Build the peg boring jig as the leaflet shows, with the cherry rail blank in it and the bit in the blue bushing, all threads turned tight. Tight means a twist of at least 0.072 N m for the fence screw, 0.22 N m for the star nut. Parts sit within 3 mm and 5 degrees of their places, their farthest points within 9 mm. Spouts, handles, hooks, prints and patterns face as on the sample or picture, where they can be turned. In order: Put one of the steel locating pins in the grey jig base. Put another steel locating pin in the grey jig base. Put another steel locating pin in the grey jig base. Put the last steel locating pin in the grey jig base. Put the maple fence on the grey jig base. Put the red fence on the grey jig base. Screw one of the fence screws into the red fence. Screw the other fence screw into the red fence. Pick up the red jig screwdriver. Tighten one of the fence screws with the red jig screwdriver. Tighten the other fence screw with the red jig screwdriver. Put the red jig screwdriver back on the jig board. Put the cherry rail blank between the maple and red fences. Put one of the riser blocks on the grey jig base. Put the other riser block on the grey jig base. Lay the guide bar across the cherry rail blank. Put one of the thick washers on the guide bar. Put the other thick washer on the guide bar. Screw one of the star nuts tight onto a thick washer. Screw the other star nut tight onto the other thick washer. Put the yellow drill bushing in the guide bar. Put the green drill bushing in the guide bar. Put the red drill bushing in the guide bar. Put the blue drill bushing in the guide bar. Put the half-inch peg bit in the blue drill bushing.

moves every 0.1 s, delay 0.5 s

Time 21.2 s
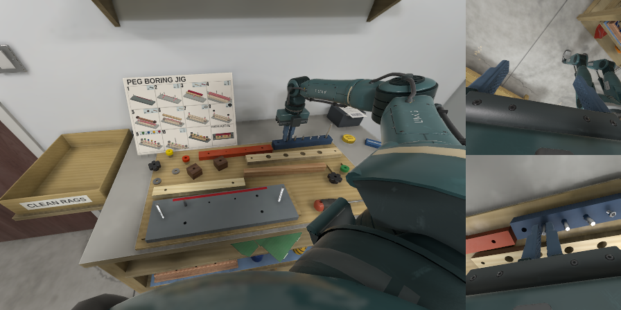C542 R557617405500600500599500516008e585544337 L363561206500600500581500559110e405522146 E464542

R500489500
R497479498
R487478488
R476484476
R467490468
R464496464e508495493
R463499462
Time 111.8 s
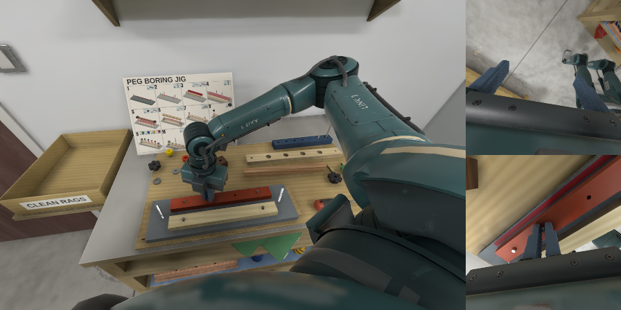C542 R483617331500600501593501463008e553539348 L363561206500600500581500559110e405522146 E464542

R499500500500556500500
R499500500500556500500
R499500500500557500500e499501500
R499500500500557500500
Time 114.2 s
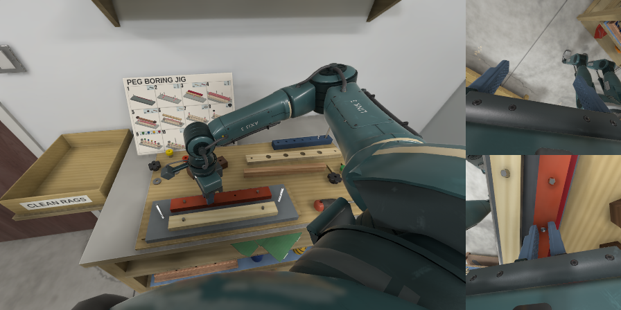C542 R483617331499600500449499586018e554542348 L363561206500600500581500559110e405522146 E464542

R536487526500476500500
R544491531500475500500
R545493532500474500500
R545493533500474499500
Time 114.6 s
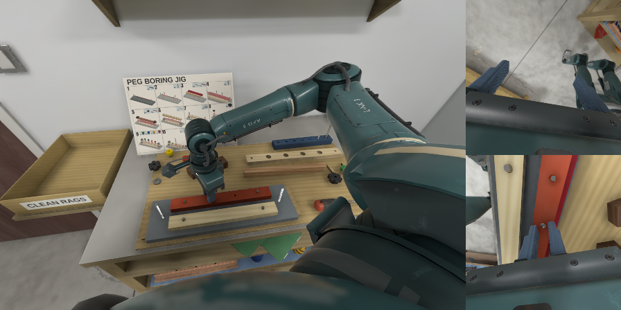C542 R485614332499600500443499582018e555542348 L363561206500600500581500559110e405522146 E464542

R545493533500474499500
R545493532500475500500
R545493532501474500500
R545493532501474500500
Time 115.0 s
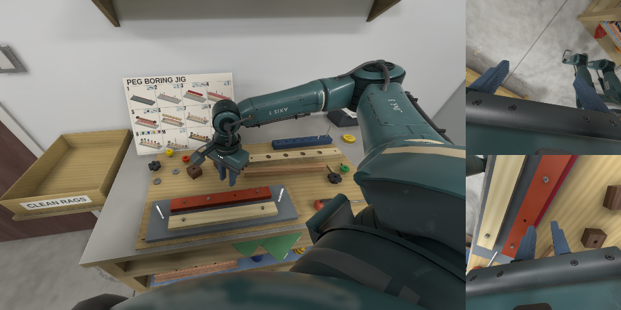C542 R500609343499600500419499559026e571540344 L363561206500600500581500559110e405522146 E464542

R545493533500474499500
R545493533500474499500
R544493532500474500500
R544493532500474500500
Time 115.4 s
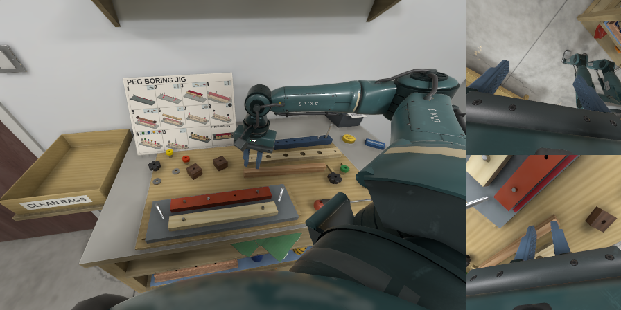C542 R519606357499600500403499525026e589542335 L363561206501600500581500559110e405522146 E464542

R545493532500474499500
R545493532501474499500
R545493532501474500500
R545493532500474500500
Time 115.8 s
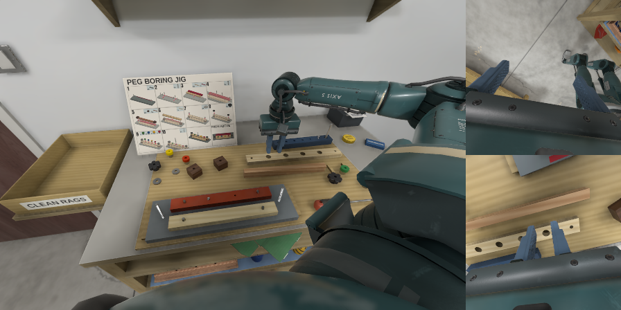C542 R538602371499600500401499488026e598543327 L363561206500600500581500559110e405522146 E464542

R545493533500474500500
R544494533500474500500
R544495533501474499500e487493512 Le500500500
R544498533501474499500
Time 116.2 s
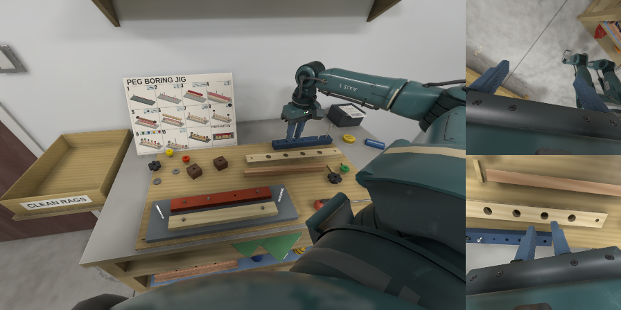C542 R557599384499600500412499452026e602544324 L363561206500600500581500559110e405522146 E464542

R542499532501475500500
R532507524500481499500
R520511516501488499500
R509509508501494499500
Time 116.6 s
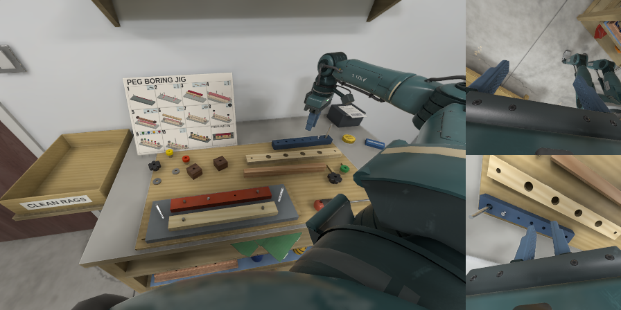C542 R576597398498600500435498424026e600544326 L363561206500600500581500559110e405522146 E464542

hold
hold
hold
R500513501
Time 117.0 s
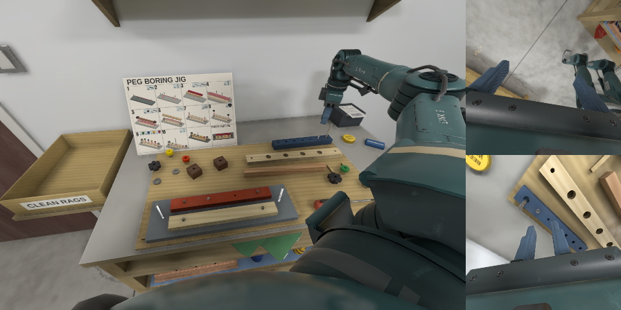C542 R591598409499600500461499408026e591541333 L363561206500600500581500559110e405522146 E464542

R500526500
R500535500
R500535500
R500530500
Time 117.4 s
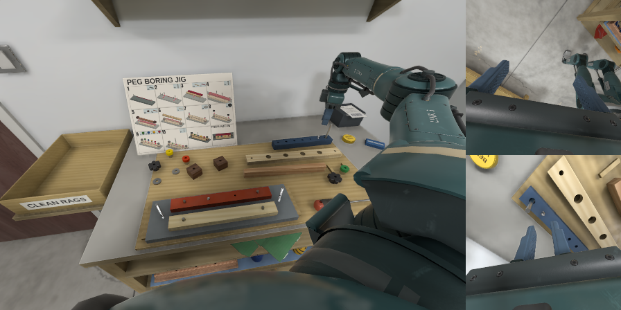C542 R593600411499600501464500407026e588542335 L363561206500600500581500559110e405522146 E464542

R500522500
R500512500
hold
hold
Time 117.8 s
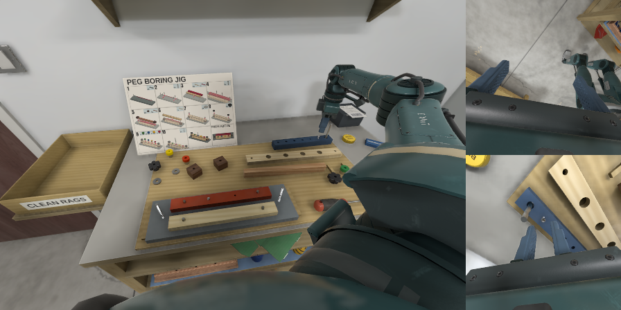C542 R593611411499600501464500407026e587545336 L363561206500600500581500559110e405522146 E464542

R500500500500500501474
R500500500
hold
hold
